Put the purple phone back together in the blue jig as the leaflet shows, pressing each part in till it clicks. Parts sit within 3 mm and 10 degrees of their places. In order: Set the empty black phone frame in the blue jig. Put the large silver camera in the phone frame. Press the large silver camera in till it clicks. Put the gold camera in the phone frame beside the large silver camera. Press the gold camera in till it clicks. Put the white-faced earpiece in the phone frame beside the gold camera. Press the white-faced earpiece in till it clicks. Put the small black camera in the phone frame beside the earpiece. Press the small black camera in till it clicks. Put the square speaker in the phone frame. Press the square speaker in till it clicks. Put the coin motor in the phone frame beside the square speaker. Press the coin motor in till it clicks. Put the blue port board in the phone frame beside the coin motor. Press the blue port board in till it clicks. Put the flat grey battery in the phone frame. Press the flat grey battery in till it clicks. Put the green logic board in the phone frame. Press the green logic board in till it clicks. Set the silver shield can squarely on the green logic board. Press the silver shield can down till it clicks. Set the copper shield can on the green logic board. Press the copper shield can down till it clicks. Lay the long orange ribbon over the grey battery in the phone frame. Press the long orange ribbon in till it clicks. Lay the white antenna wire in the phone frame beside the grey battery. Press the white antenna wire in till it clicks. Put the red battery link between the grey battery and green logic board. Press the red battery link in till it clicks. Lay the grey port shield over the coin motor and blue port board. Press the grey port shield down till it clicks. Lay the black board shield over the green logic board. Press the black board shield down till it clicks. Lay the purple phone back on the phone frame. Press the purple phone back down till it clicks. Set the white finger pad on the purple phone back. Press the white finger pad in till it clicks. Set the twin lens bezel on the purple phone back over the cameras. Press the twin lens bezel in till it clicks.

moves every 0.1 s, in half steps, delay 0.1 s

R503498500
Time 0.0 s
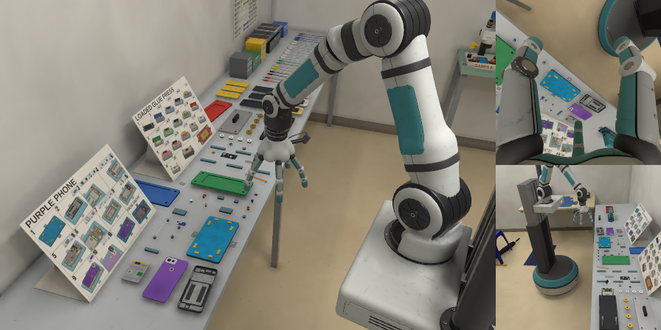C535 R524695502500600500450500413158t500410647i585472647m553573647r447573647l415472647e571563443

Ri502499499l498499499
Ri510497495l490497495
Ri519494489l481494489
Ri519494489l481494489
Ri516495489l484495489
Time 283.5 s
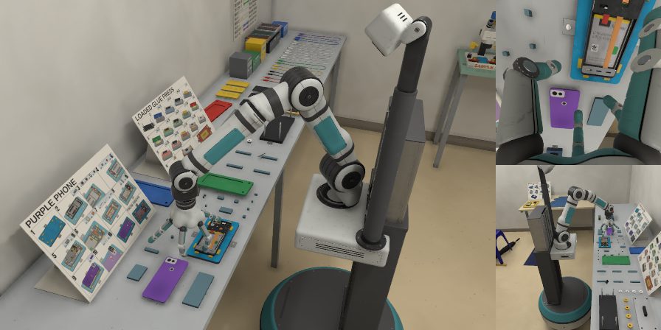C535 R458745486501600501548500412096t500444647i613463629m533545647r467545647l387464629e539628515

R443500435499428501500
R449504440499434501500
R458510451499446501500
R471516463499462501500
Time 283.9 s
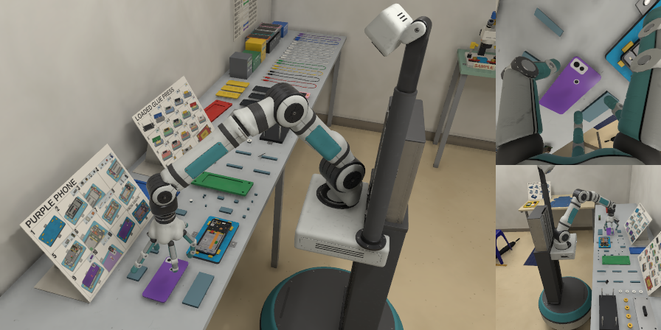C535 R445745472501600501586500449098t500443646i613463629m533546647r466546646l387464629e529637507

R485522481499478501500
R494518492499490501500
R499508499
hold
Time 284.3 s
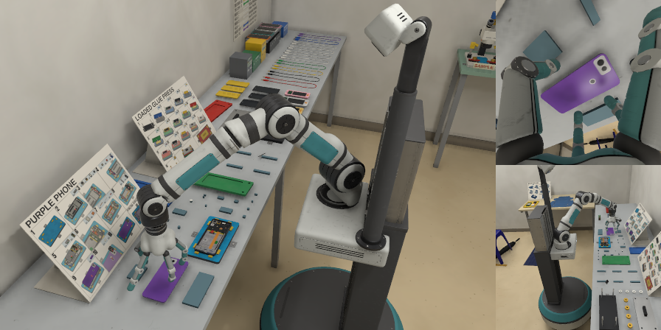C535 R441750466500600500595500468098t500443646i613463629m533546647r466546646l387464629e524642504

hold
hold
R512506492
R520514483
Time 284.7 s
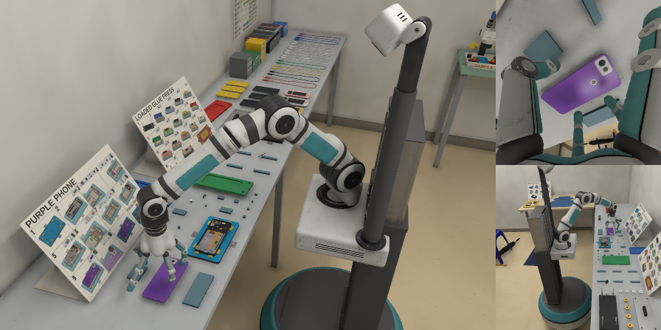C535 R441750466500600500595500468098t500443646i613463629m533546647r466546646l387464629e524643504

R520522481
R515528487500502500500
R510528492
R506520497
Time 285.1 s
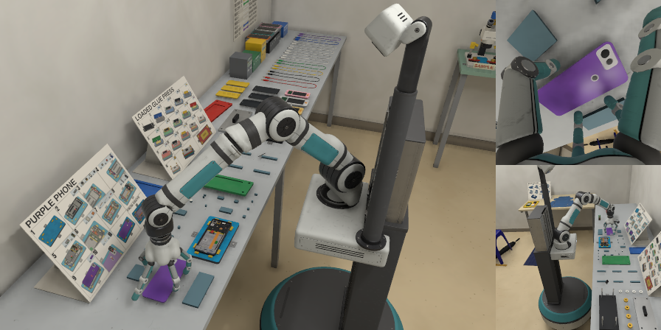C535 R444756462500600500594500467098t500443646i613463629m533546647r466546646l387464629e524643502

hold
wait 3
Rt500502500m499498500r501499500
Rt500505500m497496500r503496500
hold
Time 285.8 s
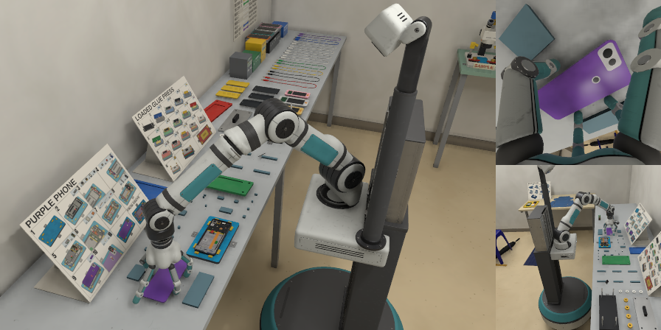C535 R444758462500600500594500467098t500443646i613463629m533546647r466546646l387464629e524644501

Rt500505500m497496500r503496500
Rt500505500m497496500r503496500
Rt500505500m497496500r503496500
Rt500505500m497496500r503496500
